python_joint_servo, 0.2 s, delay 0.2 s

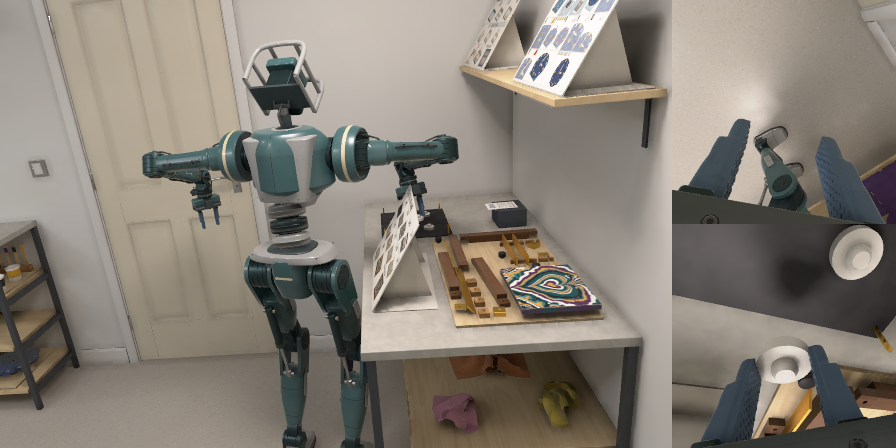R joints 80 54 -101 101 -99 93 0, 399 -321 94, -23 -26 -94, 75 -66 0, 38. L joints 91 106 -115 104 -96 67 -126, 257 551 81, 0 -1 -100, 82 -58 0, 52. Torso joints 464. Base. Camera -1507 -819 770, 86 38 -33, 37 -92 -11
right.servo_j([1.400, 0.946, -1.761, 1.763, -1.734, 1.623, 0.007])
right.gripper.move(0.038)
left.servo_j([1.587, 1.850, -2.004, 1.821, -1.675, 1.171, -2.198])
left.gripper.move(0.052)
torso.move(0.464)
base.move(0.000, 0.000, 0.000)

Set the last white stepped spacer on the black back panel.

right.servo_j([1.348, 0.704, -1.768, 1.573, -1.725, 1.580, 0.068])
right.gripper.move(0.031)
left.servo_j([1.586, 1.852, -2.000, 1.825, -1.675, 1.173, -2.197])
